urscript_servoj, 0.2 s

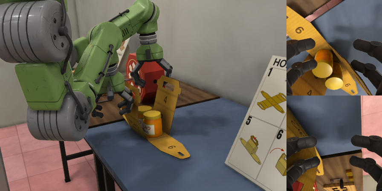R joints -45 -35 38 115 144 124 25, 273 47 94, 11 31 -95, -94 35 0, 47, tips 18 -31 131, 18 31 131, -18 32 131, -18 -31 131. L joints -12 -16 62 70 62 -150 -144, 476 116 128, 5 0 -100, 78 -62 4, 54, tips 19 34 135, 18 -35 135, -18 -35 134, -18 35 134. Torso joints 722. Base. Camera -110 -845 439, 47 83 -29, 86 -51 -8
servoj([-0.7941, -0.6139, 0.6618, 2.0010, 2.5211, 2.1709, 0.4357]) # right
rq_move(160) # right
set_thumb([0.018, -0.031, 0.131]) # right
set_index([0.018, 0.031, 0.131]) # right
set_middle([-0.018, 0.032, 0.131]) # right
set_ring([-0.018, -0.031, 0.131]) # right
servoj([-0.2096, -0.2730, 1.0846, 1.2209, 1.0746, -2.6230, -2.5196]) # left
rq_move(146) # left
set_thumb([0.019, 0.034, 0.135]) # left
set_index([0.018, -0.035, 0.135]) # left
set_middle([-0.018, -0.035, 0.134]) # left
set_ring([-0.018, 0.035, 0.134]) # left
set_torso([0.722])
set_base([0.000, 0.000, 0.0000])

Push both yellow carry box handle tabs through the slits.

servoj([-0.7514, -0.5897, 0.6826, 1.9688, 2.5142, 2.1995, 0.3819]) # right
set_index([0.018, 0.032, 0.131]) # right
set_ring([-0.018, -0.032, 0.131]) # right
servoj([-0.2176, -0.3627, 1.0811, 1.3514, 1.0398, -2.5861, -2.5442]) # left
set_thumb([0.019, 0.035, 0.135]) # left
set_ring([-0.018, 0.034, 0.134]) # left
